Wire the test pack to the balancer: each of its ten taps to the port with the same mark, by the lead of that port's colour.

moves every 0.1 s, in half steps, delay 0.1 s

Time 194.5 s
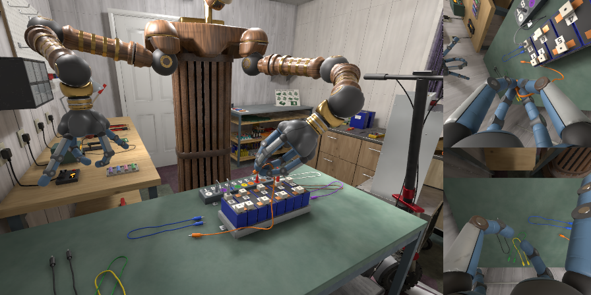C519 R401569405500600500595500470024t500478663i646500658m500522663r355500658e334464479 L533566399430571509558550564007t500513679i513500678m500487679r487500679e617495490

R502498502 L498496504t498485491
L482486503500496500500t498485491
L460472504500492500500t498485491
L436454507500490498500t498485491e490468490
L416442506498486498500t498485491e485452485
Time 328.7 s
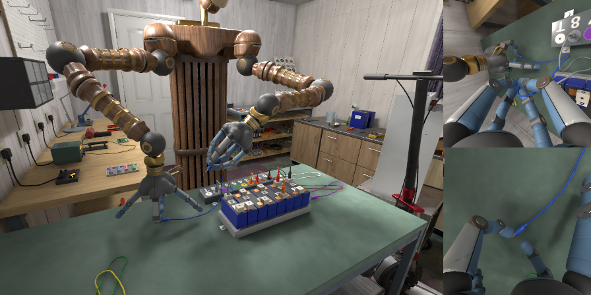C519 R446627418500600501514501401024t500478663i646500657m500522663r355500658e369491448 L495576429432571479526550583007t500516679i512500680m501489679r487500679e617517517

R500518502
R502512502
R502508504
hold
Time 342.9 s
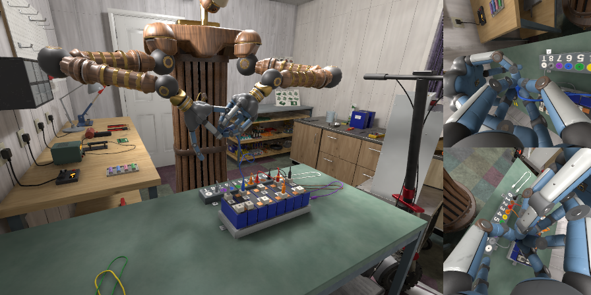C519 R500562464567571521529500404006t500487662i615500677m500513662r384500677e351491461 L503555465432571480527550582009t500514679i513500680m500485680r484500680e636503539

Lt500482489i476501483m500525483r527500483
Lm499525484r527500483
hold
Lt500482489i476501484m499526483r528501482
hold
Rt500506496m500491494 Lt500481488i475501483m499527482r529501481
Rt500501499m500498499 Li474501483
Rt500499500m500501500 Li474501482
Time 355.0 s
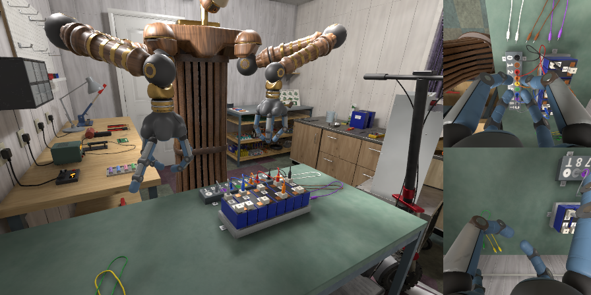C519 R462569398500600500595500470024t500478663i646500657m500522663r354500657e374469447 L556569488500600500595500469030t500525679i525500679m500475678r475500679e634457542

hold
B501500503
B505499514
B510498529
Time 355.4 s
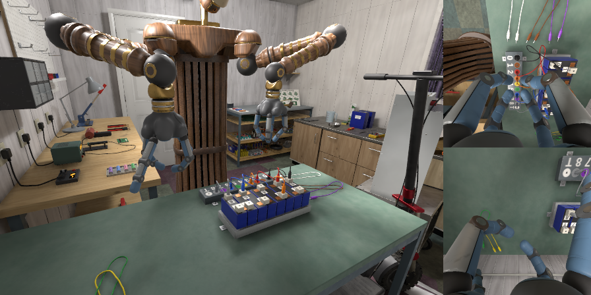C519 R463569398500600500595500470024t500478663i646500657m500522663r354500657e374469447 L556569489500600500595500470030t500525679i525500679m500475678r475500679e635457543

B515498543
B520498554
B523498562
B525497568
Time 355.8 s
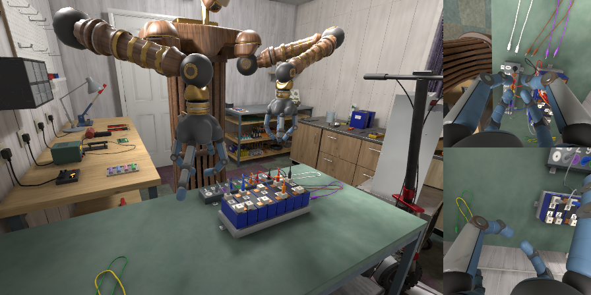C519 R492569391500600500599500484024t500478663i646500657m500522663r354500657e394470429 L571569494500600500599500484030t500525679i525500679m500475678r475500679e640457557

B525497570
B524498569
B522498565
B520498557
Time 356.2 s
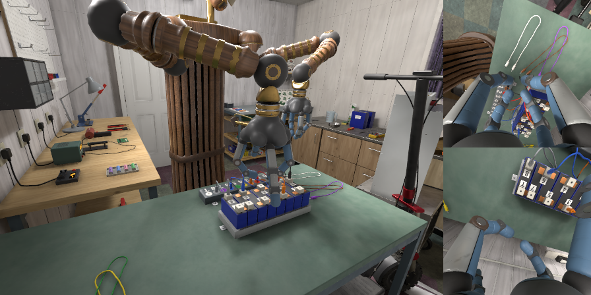C519 R536569389500600500600500505024t500478663i646500657m500522663r354500657e432469406 L592569507500600500600500505030t500525679i525500679m500475678r475500679e646457582

B516498546
B512498533
B507499519
hold
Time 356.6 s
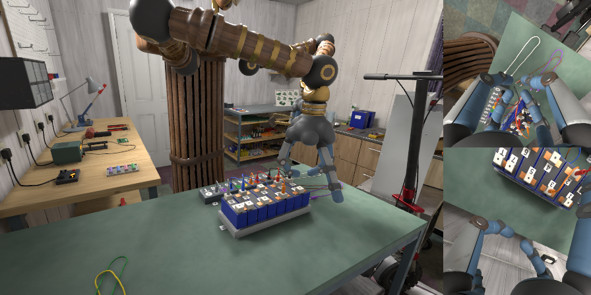C519 R563569392499600500598501518024t500478663i646500657m500522663r354500657e460469394 L603570516500600500598500518030t500525679i525500679m500475678r475500679e646457600

hold
hold
hold
hold
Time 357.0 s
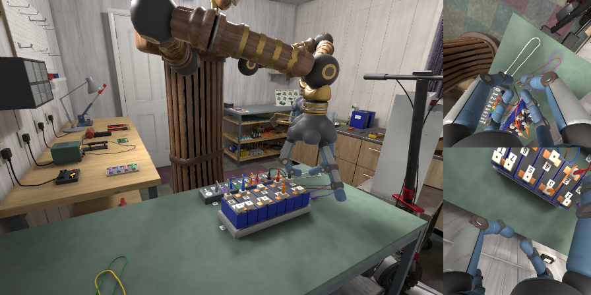C519 R563569393500600500598500518024t500478663i646500657m500522663r354500657e462469394 L602569517500600500598500518030t500525679i525500679m500475678r475500679e646457602

R479506485500496500500
R452510466500490500500
R425516447500486500500e444512501
R411522434500484500500e434514503
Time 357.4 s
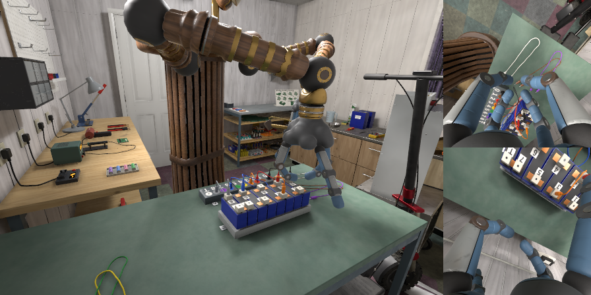C519 R557571387500600500597500524024t500478663i646500657m500522663r354500657e458470394 L603570517500600500598500518030t500525679i525500679m500475678r475500679e646457602

R405524428500482500500e430518505
R404526426500480500500e434522507
R404530426500480500500e438524509
R405532428498482500500e440526511
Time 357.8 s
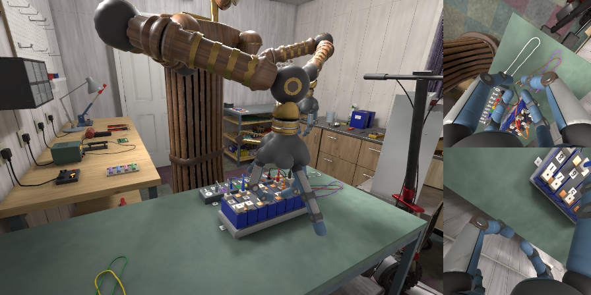C519 R536577370500600501593500538024t500478663i646500657m500522663r354500657e441473395 L603569516500600500598500518030t500525679i525500679m500475678r475500679e646457602

R407534430498482500500e448528510
R407538430498482500500e456528510
R407542430498482500500e466534508
R409542430498482500500e466538510
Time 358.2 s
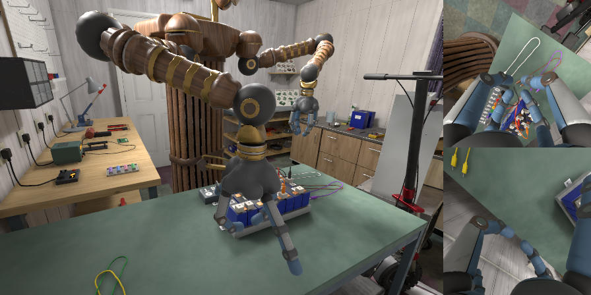C519 R515586353500600500586500551024t500478663i646500657m500522663r354500657e428479397 L603569516500600500598500518030t500525679i525500679m500475678r475500679e646457602

R409544432498480500500e474538507
R409544432498480502500e482540507
R409544432498482502500e488544505
R411544434498482500500e492540504
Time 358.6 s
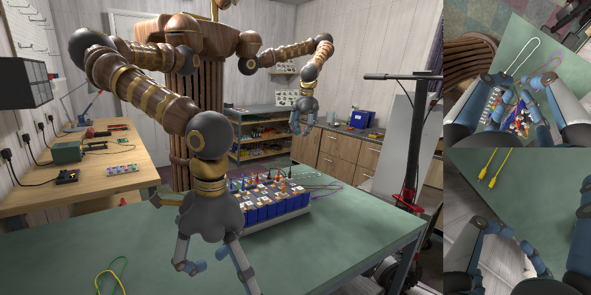C519 R495596337500600501577500563024t500478663i646500657m500522663r354500657e420487399 L603569516500600500598500518030t500525679i525500679m500475678r475500679e646457602

R415538438498482500500e496538504
R425534443498484500500e504538502
R446526458498488500500e512528497
R467516474e514516497
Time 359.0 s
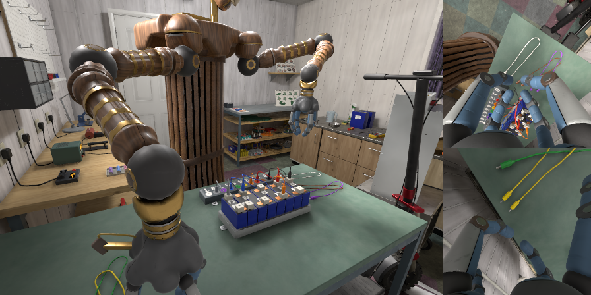C519 R477605322501600501569499573024t500478663i646500657m500522663r354500657e418496400 L603569516500600500598500518030t500525679i525500679m500475678r475500679e646457602

R485504489496498502500e510510498
R496498500
R500496504
hold
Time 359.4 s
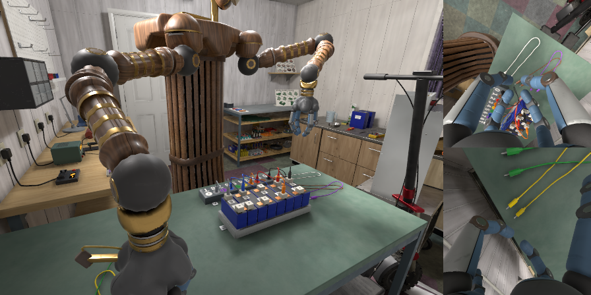C519 R474607320500600500567500574024t500478663i646500657m500522663r354500657e419498400 L603569516500600500598500518030t500525679i525500679m500475678r475500679e647457602

R498502502 L496498502
R482520495500502500500 L486500491498496502500
R465540486500506500500 L473500479496490504500
R453552480500508500500 L454502462492482504500
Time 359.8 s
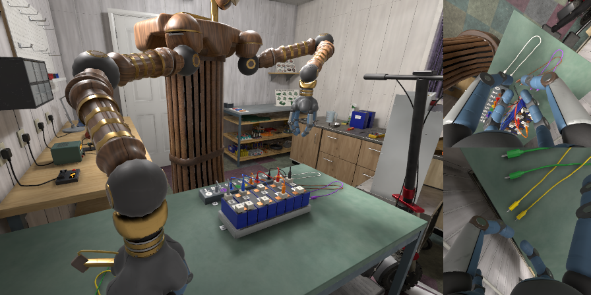C519 R472610318500600500568500573024t500478663i646500657m500522663r354500657e419500401 L601569515499600499598501521030t500525679i525500679m500475678r475500679e647458601

R451558480498508500500 L435504447490474506500e505526440
R463552486498506500500 L421504434488470511500e503532426
R478542493498504500500 L410502424487466513500e502540420
R490536498 L408504422487464515500e498546414
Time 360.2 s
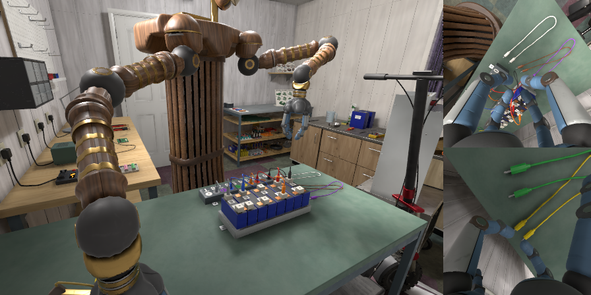C519 R463623314500600501572499570024t500478663i646500657m500522663r354500657e421510401 L586570501494599491591509540030t500525679i525500679m500475678r475500679e648463588

R496532500 L408504422487466517500e492550412
R496526500498504500500 L406504422489466519500e490554416
R492514496498508500500 L406504422489466519500e482556413
R486508495500508500500 L406504422489466519500e478560415
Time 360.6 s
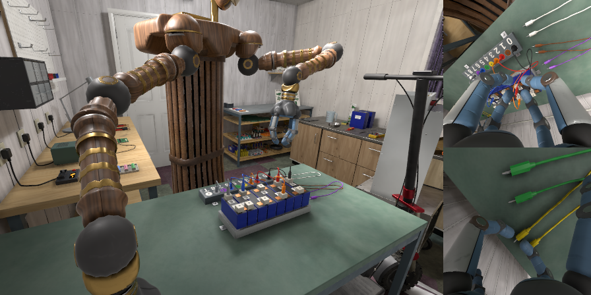C519 R461630313500600500574500568024t500478663i646500657m500522662r354500657e424515402 L565572482486597481575523561030t500525679i525500679m500475678r475500679e647473568

R486508493500508500500 L406504422489466519500e472560415
R486508493500508502500 L408506420489466521500e468562419
R488508493498510502500m500501502e524514495 L408506420491466522500e464568424
R490508494498508502500e520510495 L408504420491466522500e457570430
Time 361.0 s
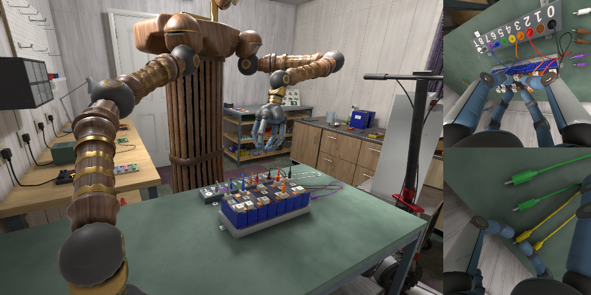C519 R458631310501600501578499563022t500478663i646500657m500520661r354500657e427517401 L544573463479593469553537576030t500525679i525500679m500475678r475500679e641485549

R492504498498506502500m500502503e520508493 L408504420491468522500e457572428
R500500504m500503502 L408504420493468524500e451570434
R506498510t500499501 L408504422493468526500e445574439
L408504422493468526500e439578443
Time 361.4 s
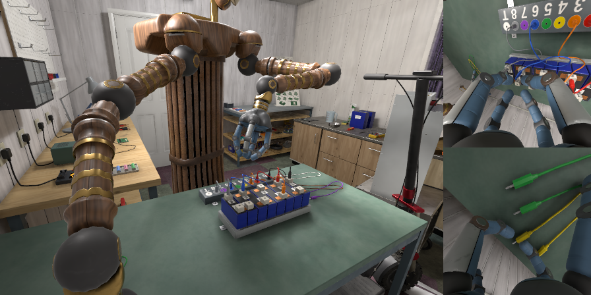C519 R457632309500600500580500560022t500479662i646500657m500521662r354500657e428517401 L524574444472587460525547585030t500525679i525500679m500475678r475500679e631500532

R502498508500500500500t500499501 L408504420493470526500e433576445
R502498506 L408506420493468528500e430578451
L410510422493468530500e426582459
Rm501503502 L414514424495472528500e424576464
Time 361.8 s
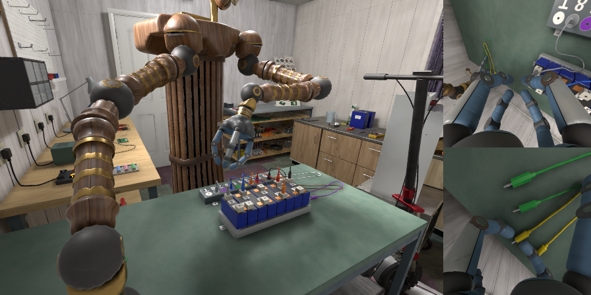C519 R458632310500600500580500560023t500479663i646500657m500521662r354500657e427517401 L503575425466579450494551586030t500525679i525500679m500475678r475500679e616515519

L421518430495478524500e424566467
L437518445495482520500e437554477
Rt500499501 L458514462497486516500
L481508483
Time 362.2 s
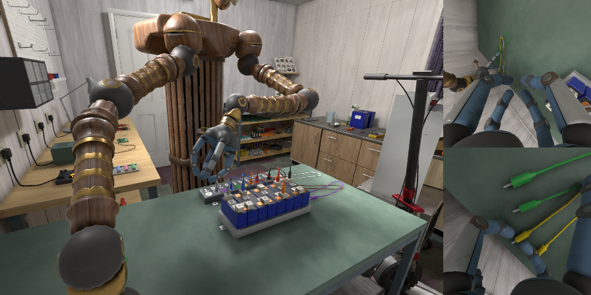C519 R458632310500600500580500560023t500478663i646500657m500521663r354500657e427517401 L487579410461572443472549582030t500525679i525500679m500475678r475500679e601529511

L498500496
hold
hold
hold
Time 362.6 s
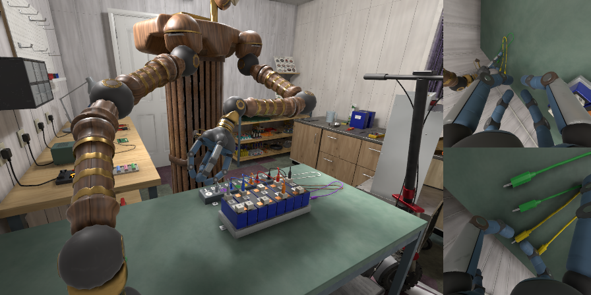C519 R458632310500600500580500560024t500478663i646500657m500522663r354500657e427517401 L486580408461571442469550581030t500525679i525500679m500475678r475500679e598532511

hold
L502498502
Rm500502502
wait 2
R502500506500512500500t500505500m500495500
R502498506500520500500
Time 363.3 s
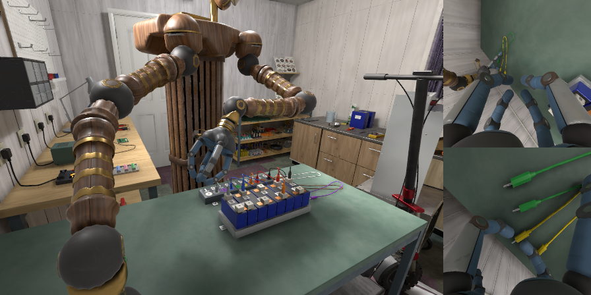C519 R458632310500600500580500560024t500478663i646500657m500522663r354500657e427517401 L486580408461571442469550581030t500525679i525500679m500475678r475500679e598532511

R502498506500514500500t500505500m499495500
Rt500505500m499495500
R500498504t500505500m499495500
Rt500505500m500495500
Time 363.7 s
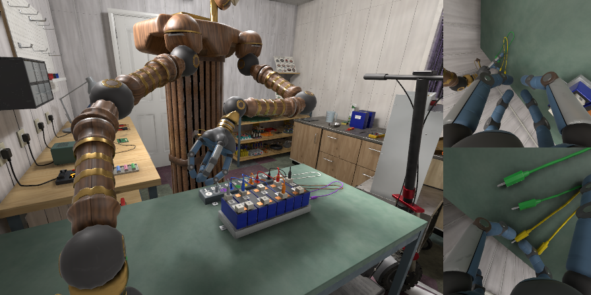C519 R458632310500600500586500552013t500484663i646500657m500516663r354500657e427517401 L486580408461571442469550581030t500525679i525500679m500475678r475500679e598532511

Rt500502499i499500501m500497498
Rt500506495i494500505m500490493r505500505
Rt500510492i493500506m500485488r507500506 L500498502
Rt500511492i492500506m500483488r508500506
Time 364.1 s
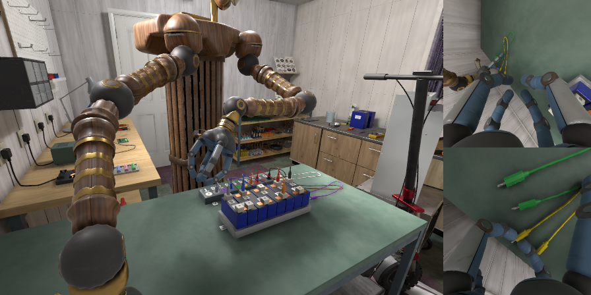C519 R458632310500600500586500552008t500487663i646500658m500514663r355500658e427517401 L486580408461571442469550581030t500525679i525500679m500475678r475500679e598532511

Ri492500506r508500506
Ri492500506r508500506
Ri492500506r508500505
Ri492500506r508500505
